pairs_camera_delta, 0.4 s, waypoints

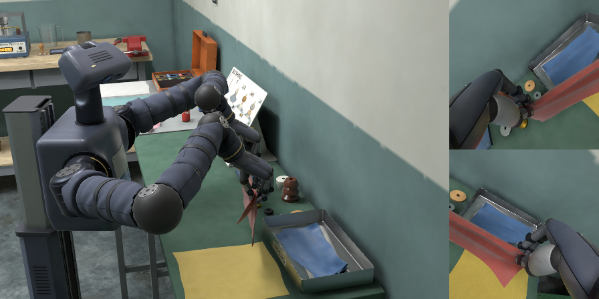R 78 118 1426, 1 91 41, 100 -4 7, 0, tips 17 40 124, 24 52 126, 6 52 126, -10 43 56, -22 42 51. L 62 44 1615, 1 94 35, -100 4 -7, 0, tips 17 -37 125, 24 -50 126, 6 -50 125, -10 -43 56, -22 -42 51. Base. Camera 843, -2 -93 -37

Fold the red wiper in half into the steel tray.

R: position x=+38 y=+4 z=-28 rotation rx=-0.4 ry=-2.9 rz=-1.3 thumb thumb_x=+4 thumb_y=+41 thumb_z=-25 index index_x=-6 index_y=-23 index_z=-12 middle middle_x=-2 middle_y=-21 middle_z=-14 ring ring_x=+0 ring_y=+0 ring_z=+0 little little_x=+1 little_y=-1 little_z=+0 | L: position x=+25 y=+5 z=-29 rotation rx=-0.3 ry=-2.9 rz=-1.4 thumb thumb_x=+5 thumb_y=-44 thumb_z=-26 index index_x=-8 index_y=+23 index_z=-12 middle middle_x=-2 middle_y=+19 middle_z=-13 ring ring_x=+0 ring_y=+1 ring_z=+0 little little_x=+0 little_y=+0 little_z=+0 | base forward=+0 left=+0 turn_left=+0.0
